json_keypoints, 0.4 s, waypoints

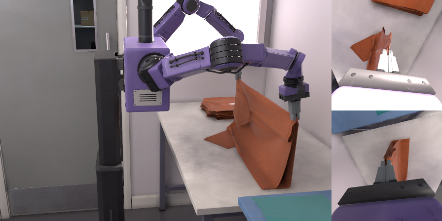R 580 -275 291, 15 1 -99, -99 -4 -15, 4. L 555 353 291, 15 2 -99, 99 4 15, 4. Base. Camera -44 -1521 744, 11 94 -31, 99 -11 1
{"right": {"points": [561.7, -275.3, 409.9, 591.9, -274.1, 293.1, 568.4, -275.0, 289.5]}, "left": {"points": [536.9, 350.7, 409.5, 566.9, 353.1, 292.7, 542.8, 352.1, 289.0]}, "base": [0.0, 0.0, 0.000]}

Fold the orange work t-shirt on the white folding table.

{"right": {"points": [560.6, -274.8, 410.3, 589.0, -273.9, 293.2, 569.0, -274.7, 290.1]}, "left": {"points": [536.9, 350.9, 409.8, 565.3, 353.3, 292.7, 544.1, 352.5, 289.5]}}
